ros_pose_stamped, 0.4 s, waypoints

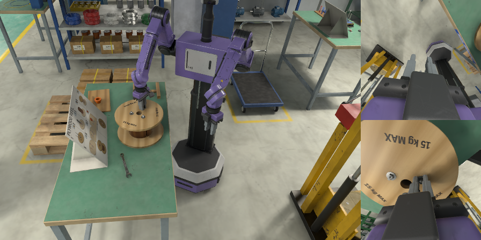R 455 -230 1024, 0 1 -100, -99 17 0, 13. L 572 213 1114, 0 0 -100, -44 -90 0, 28. Base. Camera 1500 407 1981, -71 -27 -66, -38 92 3
right_pose: {position: {x: 0.4550, y: -0.2299, z: 1.0240}, orientation: {x: -0.644, y: 0.765, z: 0.003, w: 0.001}}
right_gripper: {position: 0.0131}
left_pose: {position: {x: 0.5723, y: 0.2128, z: 1.1140}, orientation: {x: -0.974, y: 0.225, z: -0.001, w: 0.002}}
left_gripper: {position: 0.0283}
base: {forward: 0.0000, left: 0.0000, turn_left: 0.000}

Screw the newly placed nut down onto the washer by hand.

right_pose: {position: {x: 0.4560, y: -0.2292, z: 1.0239}, orientation: {x: -0.481, y: 0.876, z: 0.000, w: 0.002}}
right_gripper: {position: 0.0110}
left_pose: {position: {x: 0.5725, y: 0.2128, z: 1.1139}, orientation: {x: -0.974, y: 0.225, z: -0.001, w: 0.002}}
